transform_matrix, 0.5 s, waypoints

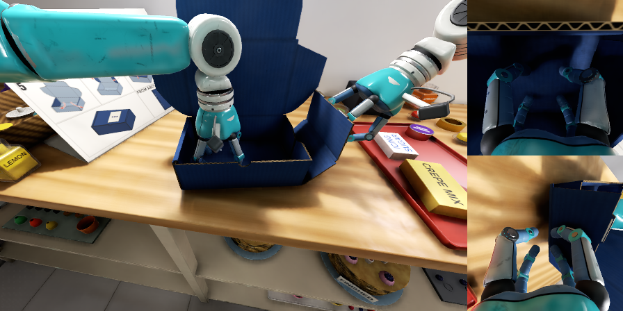R 455 -204 78, -2 60 -80, 68 60 43, 32, tips 0 -23 123, 21 0 123, 0 22 123, -22 0 123. L 439 30 15, 1 0 -100, -74 67 -1, 62, tips 0 37 123, 37 0 123, 0 -38 123, -38 0 123. Base. Head 0 41. Camera 158 0 269, 75 0 -66, 0 -100 0
right matrix: -0.735 0.678 -0.021 0.455 0.532 0.595 0.602 -0.204 0.421 0.432 -0.798 0.078; gripper: 0.032; thumb: 0.000 -0.023 0.123; index: 0.021 0.000 0.123; middle: 0.000 0.022 0.123; ring: -0.022 0.000 0.123
left matrix: -0.675 -0.738 0.006 0.439 -0.738 0.675 -0.004 0.030 -0.001 -0.007 -1.000 0.015; gripper: 0.062; thumb: 0.000 0.037 0.123; index: 0.037 0.000 0.123; middle: 0.000 -0.038 0.123; ring: -0.038 0.000 0.123
base: 0.000 0.000 0.000
head: 0.000 0.719

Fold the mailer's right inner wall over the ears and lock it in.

right matrix: -0.729 0.684 -0.030 0.454 0.489 0.551 0.676 -0.151 0.479 0.478 -0.736 0.092; gripper: 0.017; thumb: 0.000 -0.016 0.123; index: 0.012 0.000 0.123; middle: 0.000 0.013 0.123; ring: -0.013 0.000 0.123
left matrix: -0.674 -0.738 -0.007 0.437 -0.738 0.674 -0.003 0.031 0.007 0.003 -1.000 -0.001; gripper: 0.063; thumb: 0.000 0.038 0.123; index: 0.044 0.000 0.125; middle: 0.000 -0.038 0.124; ring: -0.039 0.000 0.125
